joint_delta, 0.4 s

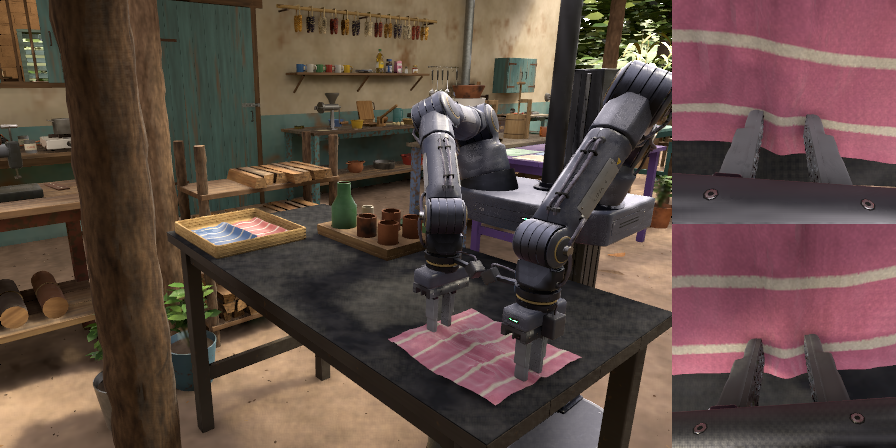R joints -22 89 11 48 -36 57 -40, 559 103 13, 0 0 -100, 100 -6 0, 30. L joints 17 66 3 69 -33 44 -86, 574 309 13, 0 0 -100, -100 6 0, 31. Torso joints 589. Base. Camera 1287 679 480, -60 -75 -27, -78 63 -1

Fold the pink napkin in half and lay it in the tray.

R500504500495500502498493 L501502500499500499499493 B500500500
